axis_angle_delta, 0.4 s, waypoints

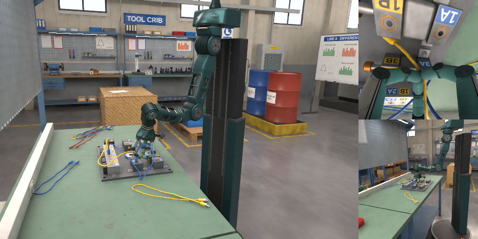R 441 -107 914, 28 1 -96, 72 66 22, 2, tips 0 -3 136, 12 7 136, -9 5 137. Base. Camera 1268 820 1414, -74 -63 -24, -65 76 2

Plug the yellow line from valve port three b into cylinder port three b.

position: -0.1 0.0 0.1; rotation: -0.18 0.98 0.00 0.2; gripper: 0.0; thumb: 0.0 0.4 -0.3; index: -0.3 -0.2 -0.2; middle: 0.7 -0.4 -0.5
base: 0.0 0.0 0.0
